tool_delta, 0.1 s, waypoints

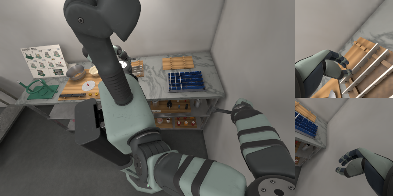R 316 560 293, 11 99 13, 63 -17 75, 14, tips 13 26 105, 20 53 106, 5 52 106, -9 34 55. L -272 788 971, -1 100 0, 6 0 -100, 14, tips 12 -26 105, 20 -53 105, 6 -53 106, -8 -34 55. Base. Camera 862, -11 81 58, 99 13 0

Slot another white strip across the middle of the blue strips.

R499500501501501500499t499500500i500500500m500499500r500500499 L497499513500500498499t500501500i500500500m500499500r500500500 B500500500
